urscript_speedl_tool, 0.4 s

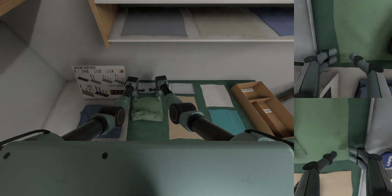R 97 780 451, 0 100 0, 0 0 100, 30, tips 0 -24 145, 12 23 147, -12 23 147. L -99 780 442, 0 100 0, 0 0 -100, 30, tips 0 24 145, 12 -23 147, -12 -23 146. Base. Head 0 60. Camera 813, 0 87 49, 100 0 0

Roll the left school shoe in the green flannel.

speedl(in_tool([0.000, 0.001, 0.006, 0.00, 0.00, 0.00]), a=5) # right
rq_move(194) # right
set_thumb([0.000, 0.000, 0.000]) # right
set_index([0.000, 0.000, 0.000]) # right
set_middle([0.000, 0.000, 0.000]) # right
speedl(in_tool([0.000, 0.005, 0.006, 0.00, 0.00, 0.00]), a=5) # left
rq_move(194) # left
set_thumb([0.000, 0.000, 0.000]) # left
set_index([0.000, 0.000, 0.000]) # left
set_middle([0.000, 0.000, 0.000]) # left
set_base([0.000, 0.000, 0.000])
set_head([0.00, 0.00])
